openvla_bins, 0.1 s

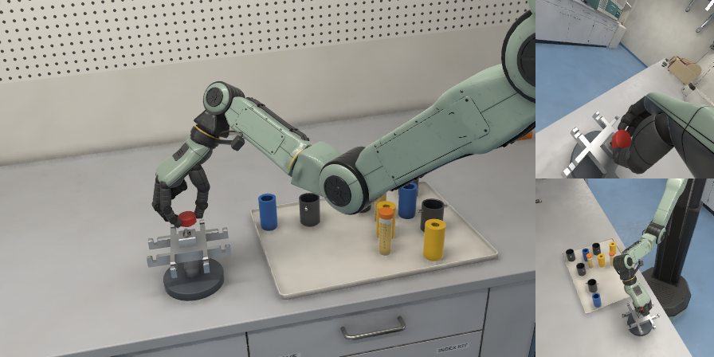R -177 79 1188, 8 88 46, -92 24 -30, 30, tips 20 31 148, 31 80 150, 8 81 149, -13 51 67. Base. Camera 1686, -7 -88 -46

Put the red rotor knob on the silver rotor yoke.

128 128 128 128 127 128 34 128 128 128 128 128 128 128 128 128 128 128 128 128 128 128
